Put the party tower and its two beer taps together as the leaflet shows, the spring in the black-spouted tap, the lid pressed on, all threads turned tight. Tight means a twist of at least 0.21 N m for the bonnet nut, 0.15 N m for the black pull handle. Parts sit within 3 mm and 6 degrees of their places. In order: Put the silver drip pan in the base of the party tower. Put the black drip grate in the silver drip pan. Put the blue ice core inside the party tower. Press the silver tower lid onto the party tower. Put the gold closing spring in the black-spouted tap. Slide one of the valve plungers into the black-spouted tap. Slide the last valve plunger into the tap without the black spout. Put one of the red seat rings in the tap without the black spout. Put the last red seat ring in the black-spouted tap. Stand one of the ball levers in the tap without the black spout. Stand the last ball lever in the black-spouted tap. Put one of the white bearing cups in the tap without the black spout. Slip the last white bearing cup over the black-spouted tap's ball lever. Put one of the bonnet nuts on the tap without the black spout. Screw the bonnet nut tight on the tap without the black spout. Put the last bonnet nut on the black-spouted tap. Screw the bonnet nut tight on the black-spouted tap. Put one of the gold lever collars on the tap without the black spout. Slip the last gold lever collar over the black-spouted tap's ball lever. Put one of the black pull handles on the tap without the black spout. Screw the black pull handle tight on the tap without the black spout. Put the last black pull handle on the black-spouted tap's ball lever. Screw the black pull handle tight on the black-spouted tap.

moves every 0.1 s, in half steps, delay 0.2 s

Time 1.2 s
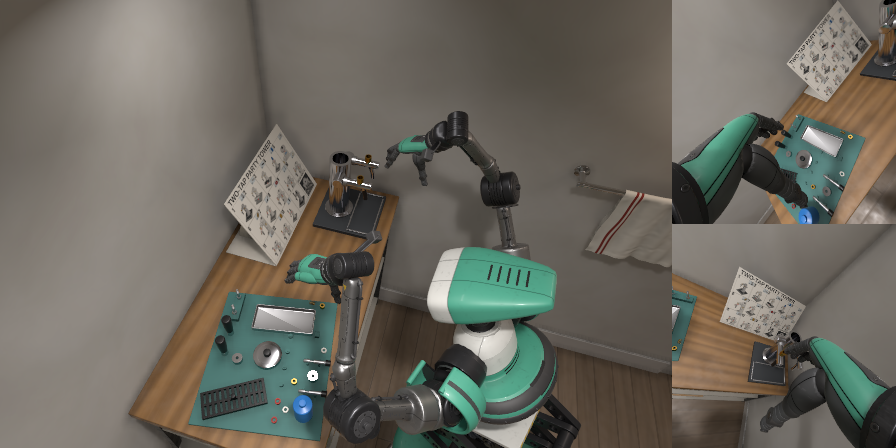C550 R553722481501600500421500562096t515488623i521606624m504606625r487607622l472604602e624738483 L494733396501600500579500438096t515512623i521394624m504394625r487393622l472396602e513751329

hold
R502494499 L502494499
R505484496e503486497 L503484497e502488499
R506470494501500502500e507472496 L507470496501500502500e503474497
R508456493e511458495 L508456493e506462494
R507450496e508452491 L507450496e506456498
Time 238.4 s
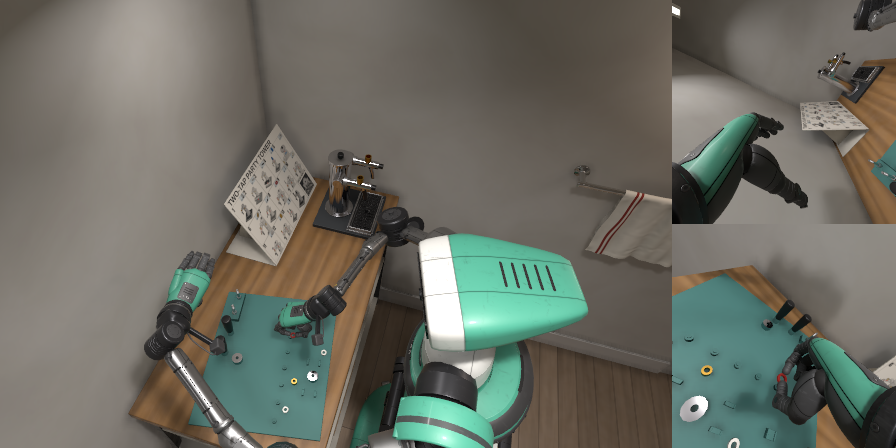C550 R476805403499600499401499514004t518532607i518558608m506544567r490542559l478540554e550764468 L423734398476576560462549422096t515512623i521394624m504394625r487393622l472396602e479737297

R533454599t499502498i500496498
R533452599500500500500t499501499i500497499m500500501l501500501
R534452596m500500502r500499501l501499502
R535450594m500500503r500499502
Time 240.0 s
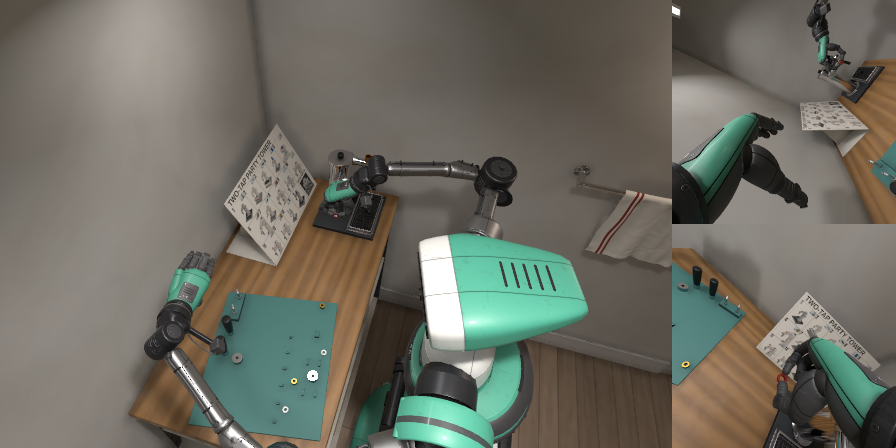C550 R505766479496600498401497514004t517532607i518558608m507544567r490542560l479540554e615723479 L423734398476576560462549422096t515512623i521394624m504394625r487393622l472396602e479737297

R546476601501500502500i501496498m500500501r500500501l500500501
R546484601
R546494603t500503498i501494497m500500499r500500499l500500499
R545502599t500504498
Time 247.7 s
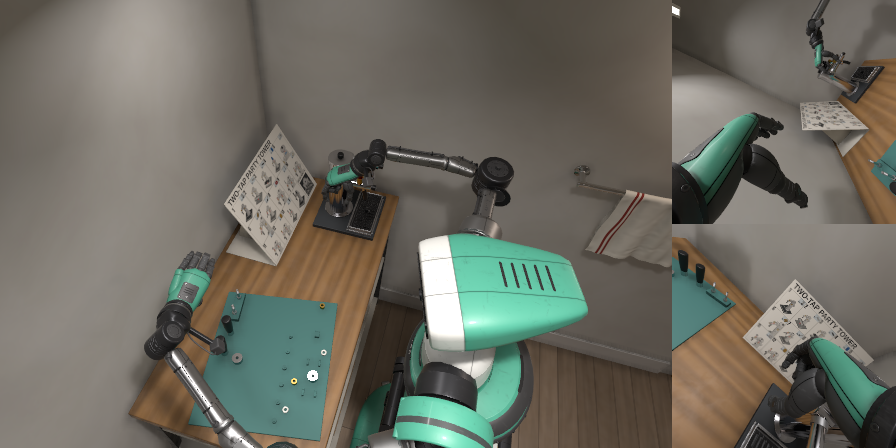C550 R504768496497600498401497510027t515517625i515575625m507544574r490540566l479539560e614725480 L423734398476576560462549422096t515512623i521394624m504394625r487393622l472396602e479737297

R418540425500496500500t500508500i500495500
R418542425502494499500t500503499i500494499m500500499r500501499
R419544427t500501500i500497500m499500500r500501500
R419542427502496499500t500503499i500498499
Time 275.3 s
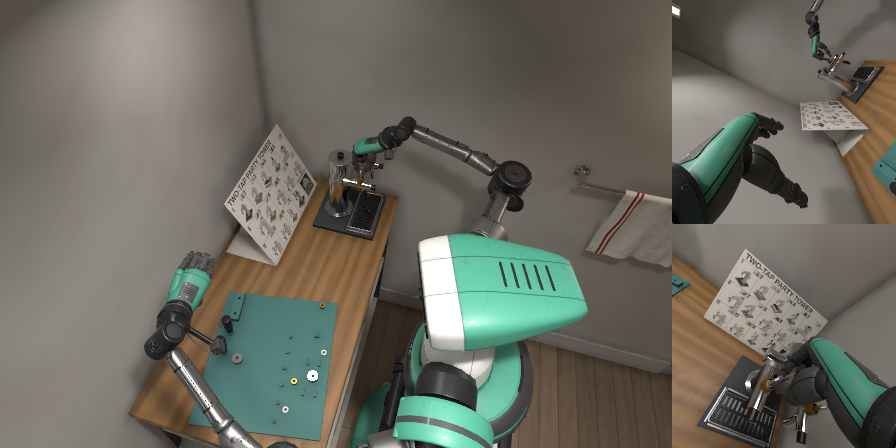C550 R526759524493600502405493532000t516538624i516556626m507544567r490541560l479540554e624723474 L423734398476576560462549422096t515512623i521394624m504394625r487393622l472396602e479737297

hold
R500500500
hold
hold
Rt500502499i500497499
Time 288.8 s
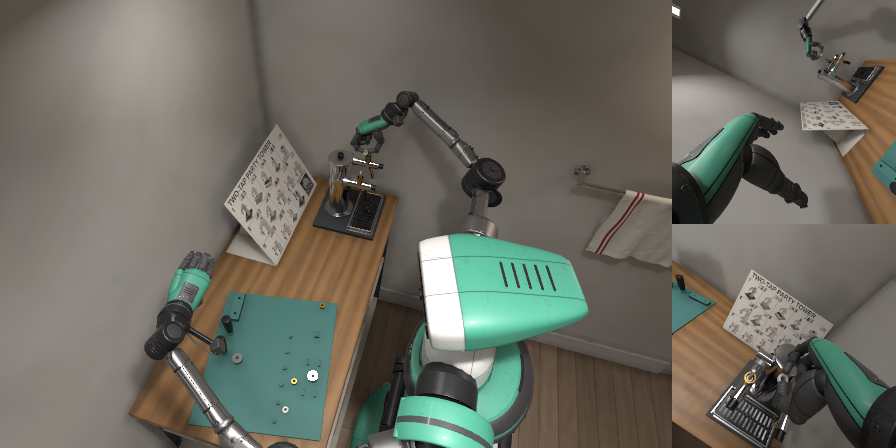C550 R529751534494598481402497517004t518533606i518559608m506544563r490543557l478542551e606728483 L423734398476576560462549422096t515512623i521394624m504394625r487393622l472396602e479737297

R506528525
R495508506499500498500 L503504522 B500499499
hold
hold
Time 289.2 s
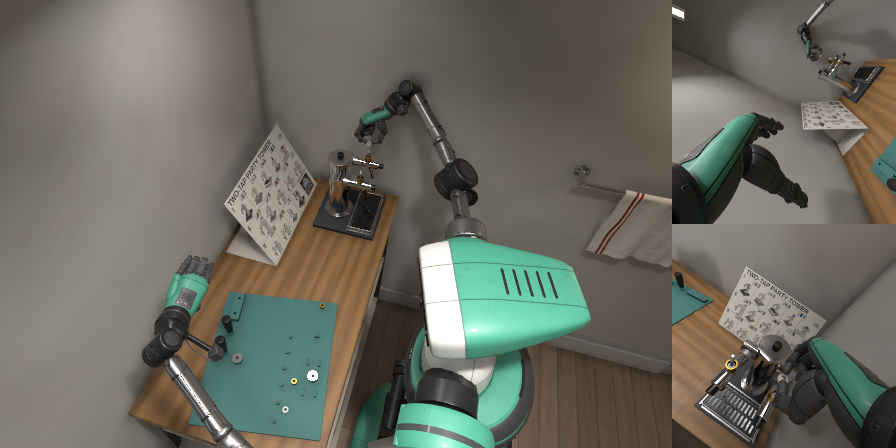C550 R532751546494598479401497514004t518533606i518559608m506544563r490543557l478542551e590730485 L423734394476575561462550422096t515512623i521394624m504394625r487393622l472396602e479737297

hold
R500500508
R499504503500500500500
R498506494
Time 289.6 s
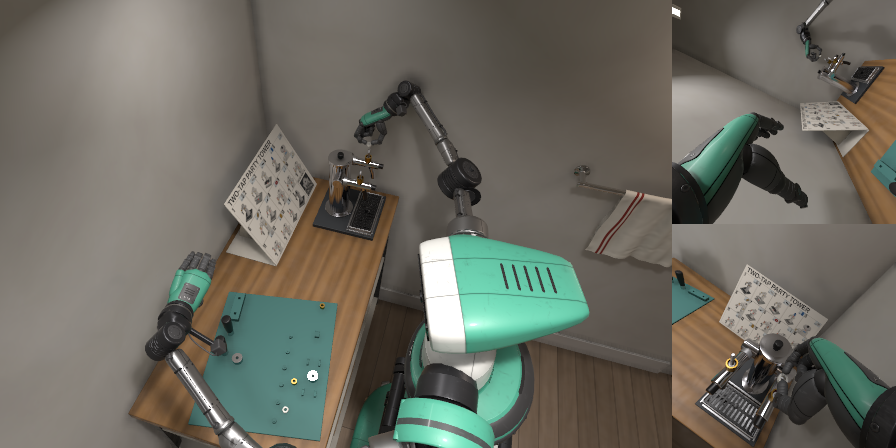C550 R532752546495598479401498513004t518533606i518559608m506544563r490543557l478542551e593730485 L423734397476576560461550422096t515512623i521394624m504394625r487393622l472396602e479737298

R496506489t500502499i501494496 L501500504
R495498485
R496496489
hold
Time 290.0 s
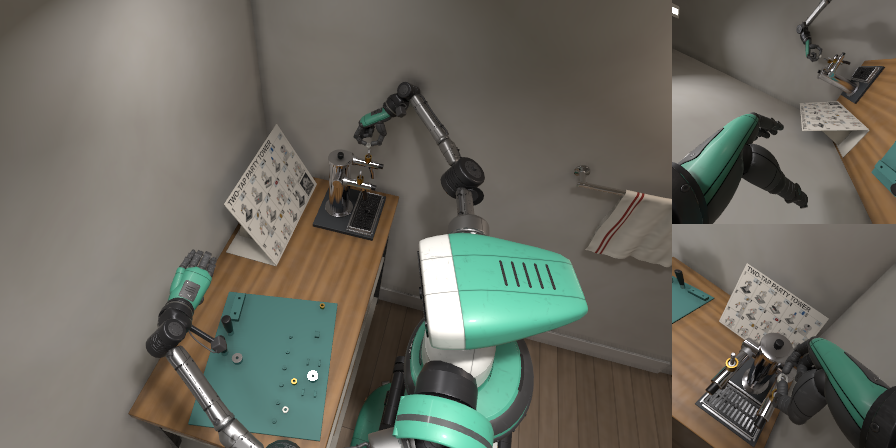C550 R532753546495598479401498514004t518533606i518559608m506544563r490543557l478542551e596730485 L424734399476576560461549422096t515512623i521394624m504394625r487393622l472396602e479737298

hold
hold
R501502504499512498500
R504502507501526497500t500504498i500496499
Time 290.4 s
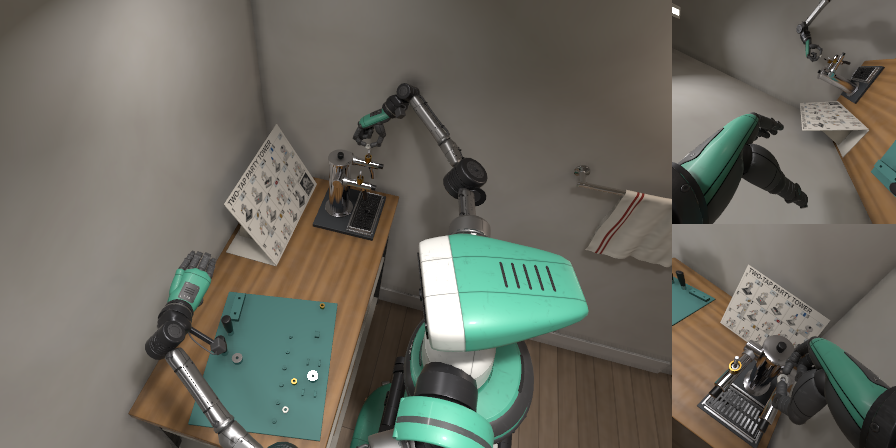C550 R531752544495598479401498514004t518532608i519558607m506544563r490543557l478542551e597730485 L423734398476576560462549422096t515512623i521394624m504394625r487393622l472396602e479737298

R505502509503534497500
R505502509503534495500
R505502509503534495500
R505504509503534495500
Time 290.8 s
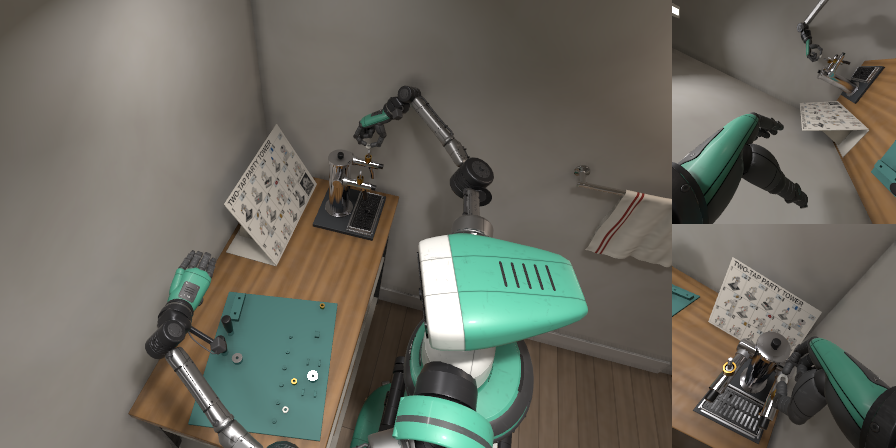C550 R531753545494598480404499528004t518532608i518558607m506544563r490543557l478542551e602729484 L423735398476576560461549422096t515512623i521394624m504394625r487393622l472396602e479737298

R503504510503534497500
R503504510501532497500
R505508511501524497500
R505512511501512497500
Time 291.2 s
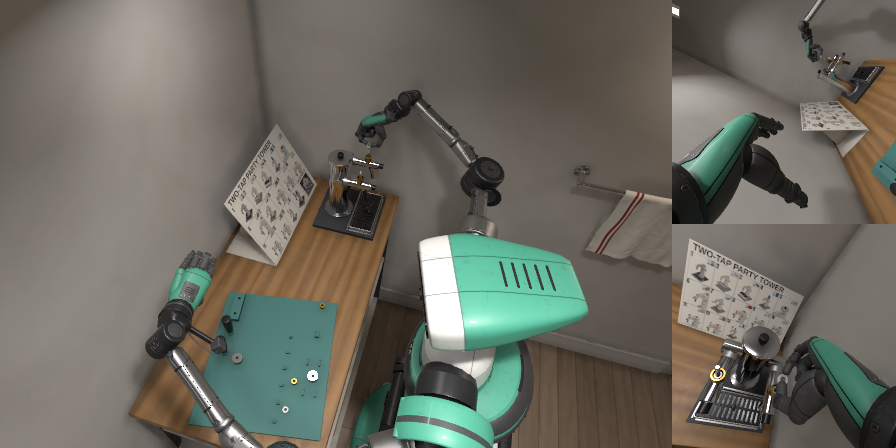C550 R532754547493598484413502550004t518532608i518558607m506544563r490543557l478542551e608727482 L423735398476576560461549422096t515512623i521394624m504394625r487393622l472396602e479737298

R503510510
R502506506500502500500t501505497i501496498
hold
hold
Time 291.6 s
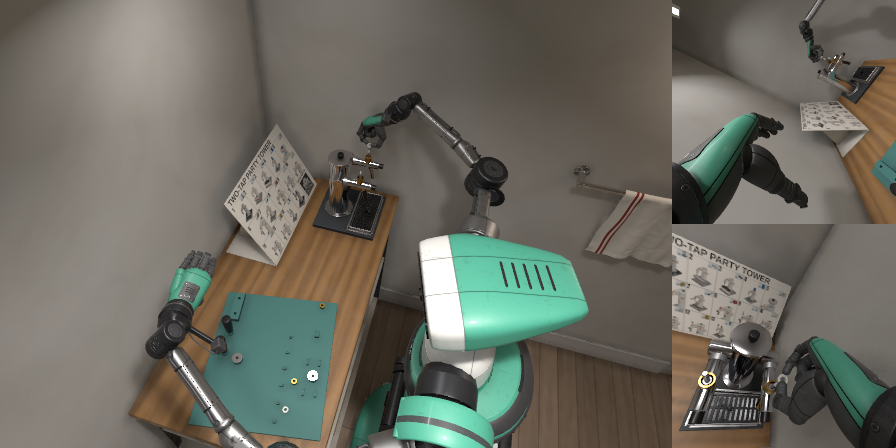C550 R533756549493599485420503559004t518532608i518558608m506544563r490543557l478542551e610726481 L424734398476576560461549422096t515512623i521394624m504394625r487393622l472396602e479737298

hold
hold
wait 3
R500500500499500496500
R500502500498500492500
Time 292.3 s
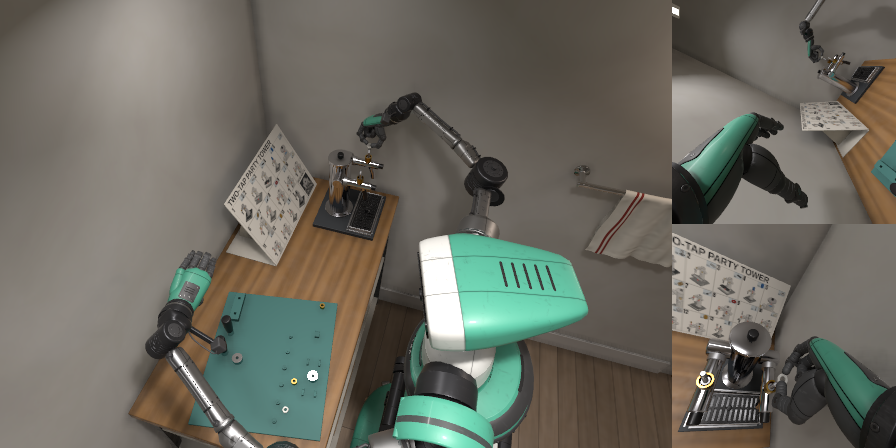C550 R533756550492599485420503560004t519532607i519558608m506544563r490543557l478542551e610726481 L423734398476576560461549422096t515512623i521394624m504394625r487393622l472396602e479737298

R498506501498500492500
R499506503498500494500
R501504502499500496500
R502502499
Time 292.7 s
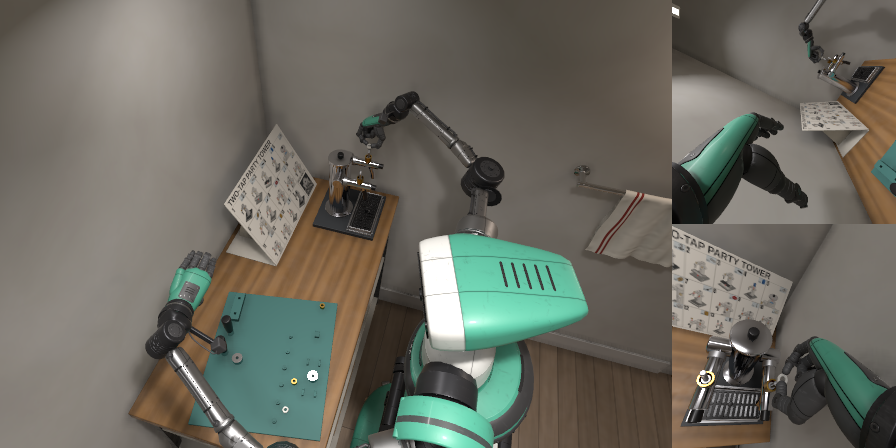C550 R533757550496599484420507560004t519532607i519558608m506544563r490543557l478542551e608727482 L423734398476576560461549422096t515512623i521394624m504394625r487393622l472396602e479737298

hold
hold
hold
hold
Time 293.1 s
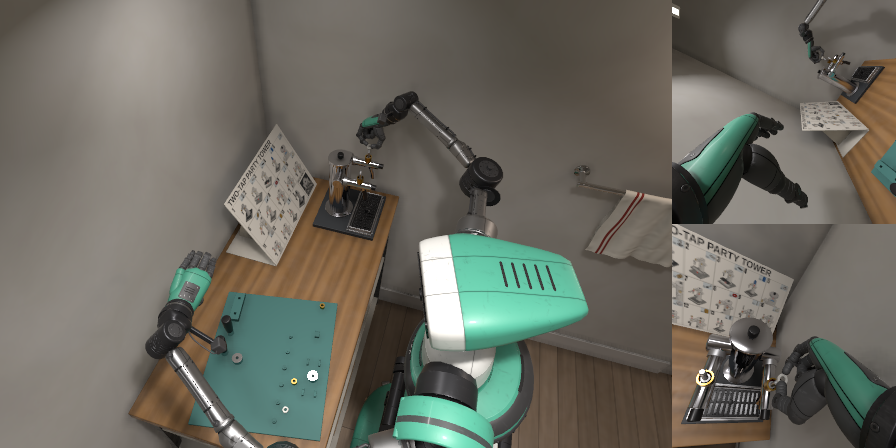C550 R533758550498599483420508560004t519532607i519558608m506544563r490543557l478542551e607727482 L424734398476576560461549422096t515512623i521394624m504394625r487393622l472396602e479737298

hold
R500502500
hold
R500504500
R500504500t499505496i500497499
R500506500
R500508500
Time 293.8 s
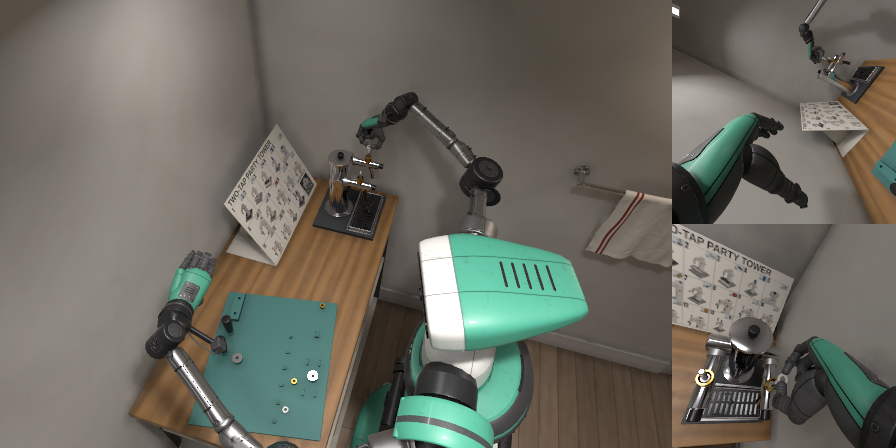C550 R533758550498599483420508560004t518532607i519558608m506544563r490543557l478542551e607727482 L424734398476576560461549422096t515512623i521394624m504394625r487393622l472396602e479737298

R502510499
R502514499
R500520500t500502499i501494497
R498524501
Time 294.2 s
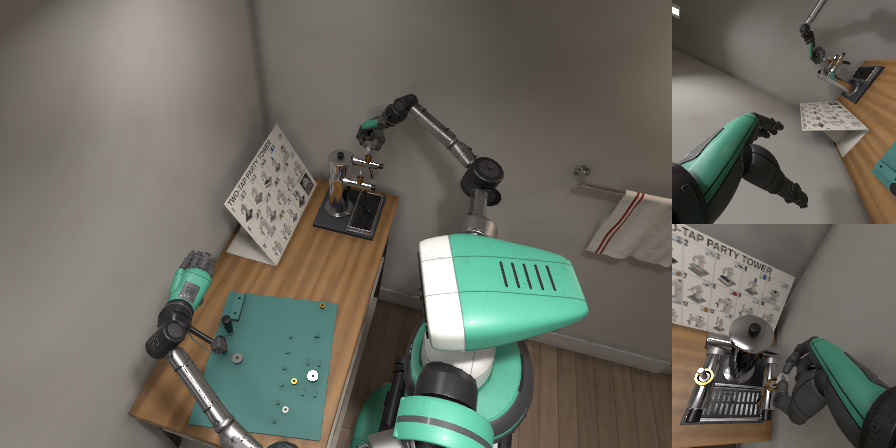C550 R533760550498599483420508560003t518534606i518560609m506544563r490543557l478542551e607727482 L424734398476576560461549422096t515512623i521394624m504394625r487393622l472396602e479737298

R499526498
R499524498
R500518500
R500512500
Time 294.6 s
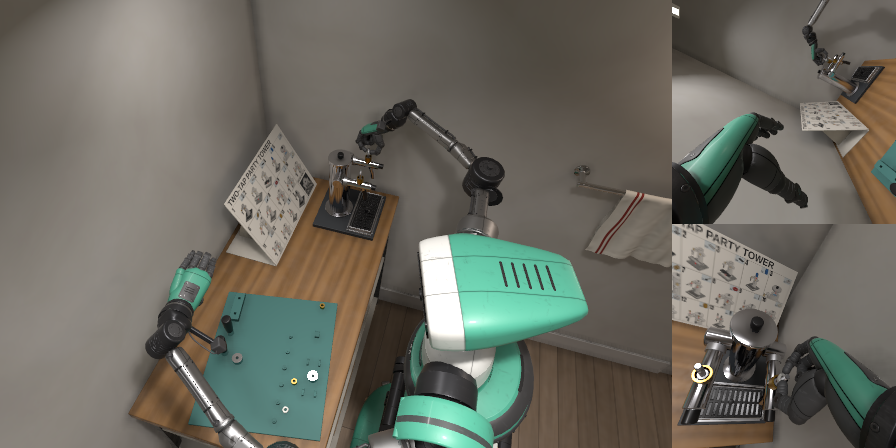C550 R533765550498599483420508560003t518533606i518559609m506544563r490543557l478542551e608727482 L423735398476576560461549422096t515512623i521394624m504394625r487393622l472396602e479737298

R500506500
R498504501
hold
R499502498
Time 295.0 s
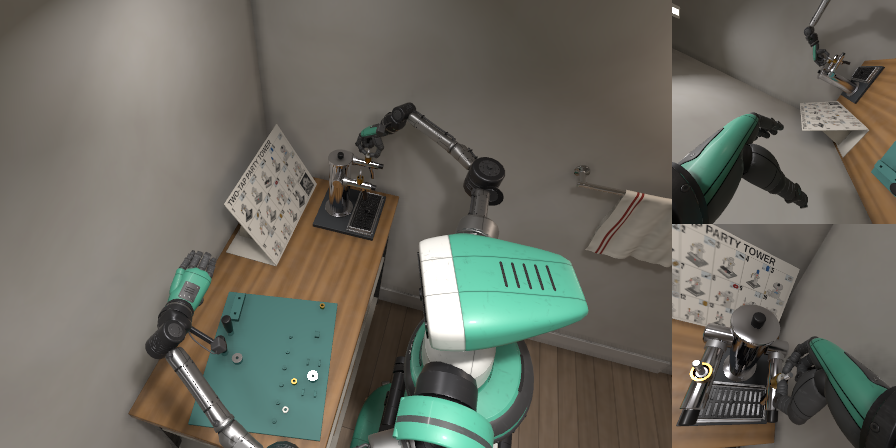C550 R533768550498599483420508560004t518533606i518559608m506544563r490543557l478542551e609727482 L424734398476576560461549422096t515512623i521394624m504394625r487393622l472396602e479737298

R501502497
R504502499
R503500501
R501500504
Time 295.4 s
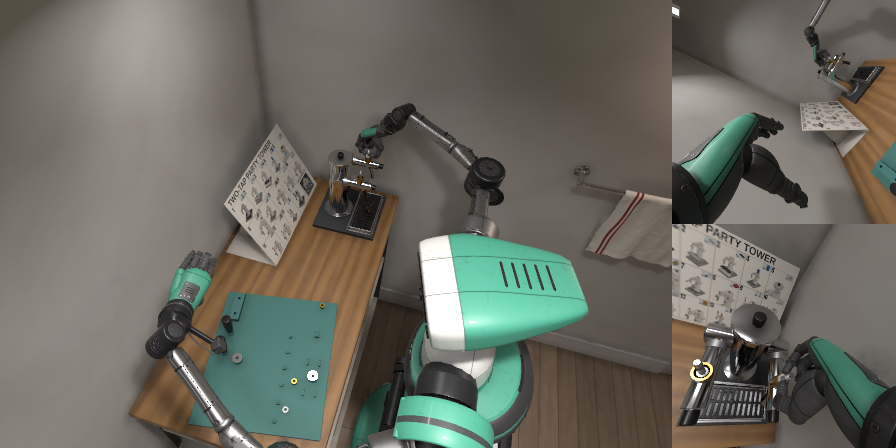C550 R533768550498599483420508560004t518533607i518558608m506544563r490543557l478542551e609727482 L423735398476576560461549422096t515512623i521394624m504394625r487393622l472396602e479737298

R499500503
hold
hold
R499500498
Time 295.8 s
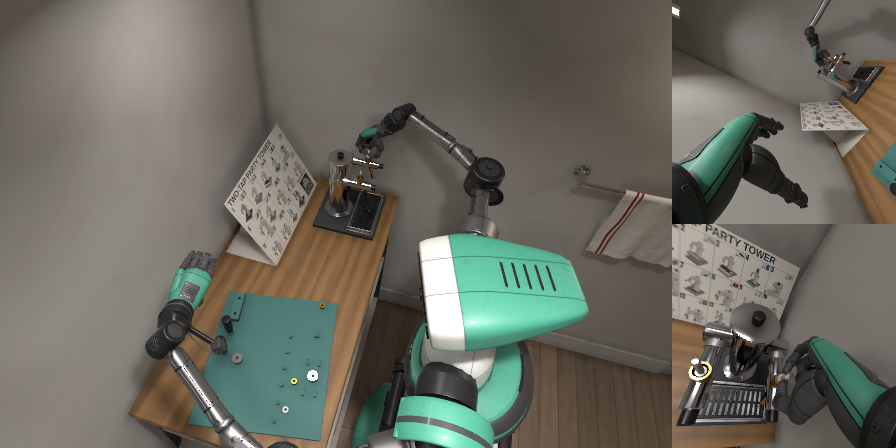C550 R533768550498599483420508560004t518532607i518558608m506544563r490543557l478542551e609727482 L424734398476576560461549422096t515512623i521394624m504394625r487393622l472396602e479737298

hold
hold
R500500500
hold
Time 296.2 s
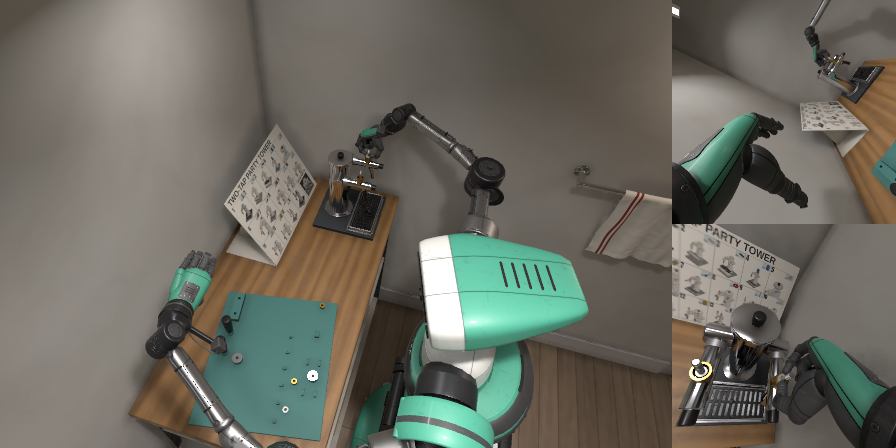C550 R533768550498599483420508560004t518532607i518558608m506544563r490543557l478542551e609727482 L424734398476576560461549422096t515512623i521394624m504394625r487393622l472396602e479737298

hold
Rt500502499i501498499
Rt500499500i500499500
Ri500501500
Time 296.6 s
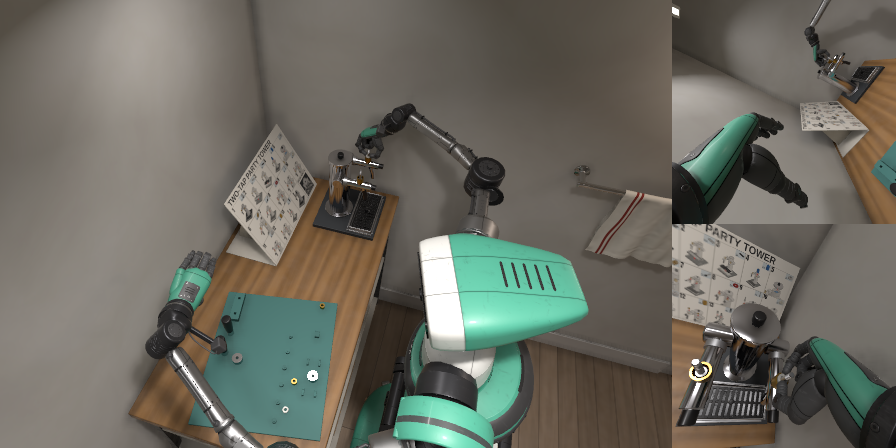C550 R533768550498599483420508560004t518532607i518558608m506544563r490543557l478542551e609727482 L424734398476576560461549422096t515512623i521394624m504394625r487393622l472396602e479737298

Rt500498500i499502500
Rt500497500i499504500m500500501
Rt500493500i499509499m500499505r500498504l500500503
Rt499495500m500500506r500499504l501498505
